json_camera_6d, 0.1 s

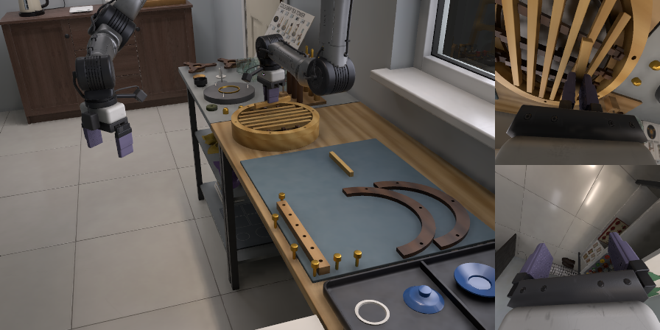R -321 -46 1132, 4 88 46, 83 23 -51, 94. L 80 -224 1626, 5 89 46, -47 -39 79, 11. Base. Camera 669, -4 -88 -46
{"right": {"position": [-0.321, -0.046, 1.132], "rotation": [0.561, -0.405, 0.722, 0.826, 0.231, -0.513], "gripper": 0.094}, "left": {"position": [0.080, -0.224, 1.626], "rotation": [-0.882, 0.252, -0.397, -0.468, -0.389, 0.793], "gripper": 0.011}, "base": [0.000, 0.000, 0.000]}

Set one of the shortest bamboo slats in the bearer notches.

{"right": {"position": [-0.321, -0.046, 1.132], "rotation": [0.561, -0.405, 0.722, 0.826, 0.231, -0.513], "gripper": 0.094}, "left": {"position": [0.064, -0.239, 1.660], "rotation": [-0.943, 0.189, -0.273, -0.330, -0.429, 0.841], "gripper": 0.000}, "base": [0.000, 0.000, 0.000]}
